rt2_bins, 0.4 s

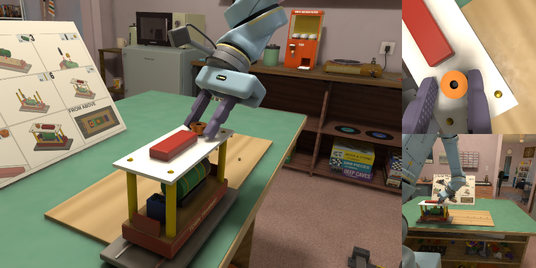R 520 -26 151, 24 58 -78, 93 -37 0, 33. Camera 326 352 295, 40 -84 -36, -89 -45 4

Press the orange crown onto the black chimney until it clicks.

0 126 119 156 124 129 128 139
